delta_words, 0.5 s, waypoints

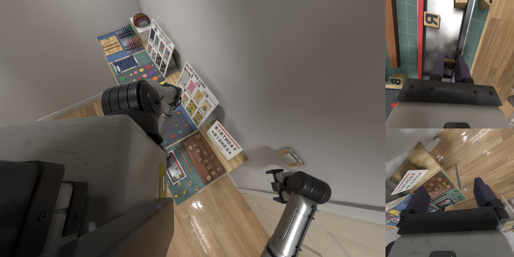R 356 607 -18, 0 100 0, 9 0 -100, 94. L -184 913 118, 22 91 -36, -86 0 -52, 25. Base. Head 85 68. Camera 1776, 0 93 38, 100 0 0

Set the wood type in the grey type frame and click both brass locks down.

R down 1 L left 1 down 5 tipaway 0 open 10 B500500500
